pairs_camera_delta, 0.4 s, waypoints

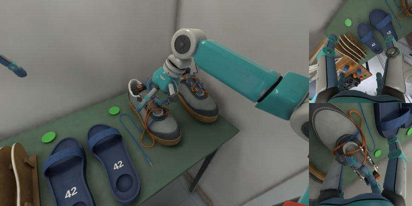R -2 -11 502, -41 63 66, -70 -68 21, 1, tips 0 -7 111, 79 0 120, 0 8 111, -80 0 120. L -309 -28 242, 0 71 70, 81 -41 42, 126, tips 0 73 123, 73 0 123, 0 -73 123, -73 0 123. Base. Head -36 44. Camera 462, 0 -71 -70

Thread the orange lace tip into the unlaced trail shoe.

R: position x=+0 y=+0 z=+2 rotation rx=+0.8 ry=+1.6 rz=+0.1 grip=-1 thumb thumb_x=+0 thumb_y=+4 thumb_z=-3 index index_x=+0 index_y=+0 index_z=+0 middle middle_x=+0 middle_y=-6 middle_z=-4 ring ring_x=+0 ring_y=+0 ring_z=+0 | L: position x=+0 y=+0 z=+0 | base forward=-1 left=+0 turn_left=+0.0
